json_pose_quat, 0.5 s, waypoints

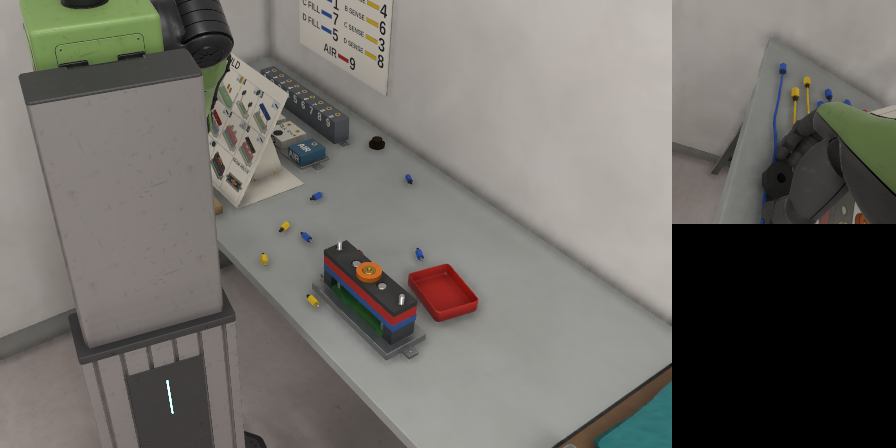R 649 -182 17, -1 0 -100, 100 -7 -1, 47, tips 15 15 124, 23 78 126, 6 78 126, -10 40 66. Base. Camera -1111 124 1085, 72 -34 -60, -41 -91 2
{"arm": {"position": [0.649, -0.182, 0.017], "rotation": [0.005, -0.730, -0.683, 0.002], "gripper": 0.047, "thumb": [0.015, 0.015, 0.124], "index": [0.023, 0.078, 0.126], "middle": [0.006, 0.078, 0.126], "ring": [-0.010, 0.040, 0.066]}, "base": [0.000, 0.000, 0.000]}

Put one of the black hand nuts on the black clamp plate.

{"arm": {"gripper": 0.017, "thumb": [0.016, 0.030, 0.123], "index": [0.024, 0.068, 0.124], "middle": [0.006, 0.068, 0.124], "ring": [-0.010, 0.040, 0.064]}}
